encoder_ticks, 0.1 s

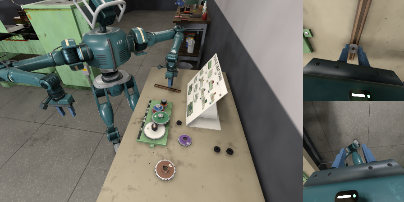R joints 109 86 -109 133 -89 89 79, 310 -330 112, 0 0 -100, -52 -85 0, 50. L joints 71 95 -86 138 -100 79 82, 266 351 51, 0 0 -100, -62 79 1, 27. Torso joints 392. Base. Camera 1025 -161 687, -68 32 -66, 44 90 -3
3290,3023,806,3565,1035,3060,2944,50,2856,3133,1067,3621,906,2947,2983,27,392,0,0,2048

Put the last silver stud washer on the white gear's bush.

3290,3022,806,3564,1035,3060,2943,50,2903,3073,1137,3613,983,3038,3027,0,392,0,0,2048
